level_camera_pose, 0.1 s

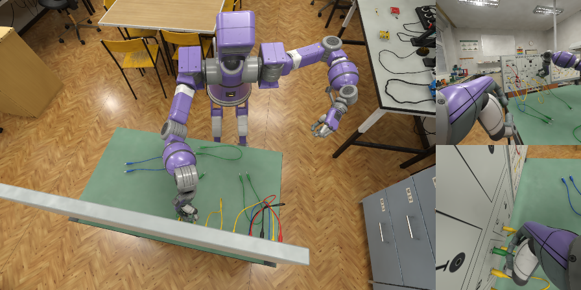R -127 822 130, 45 67 -59, -74 65 17, 0, tips 17 37 105, 20 53 107, 7 44 64, -10 42 57. L 382 784 492, -62 75 -22, 18 42 89, 10, tips 17 -29 107, 18 -64 108, 6 -44 74, -10 -41 66. Base. Camera 1018, -4 87 49, 100 4 0
R468705282545567441426565517000t500500500i500500500m500500500r500500500 L596696373438575478518542589010t500500500i500500500m500500500r500500500 B500500500

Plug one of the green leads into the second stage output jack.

R468705282545567441426565516007t501493501i498511500m500500507r500498506
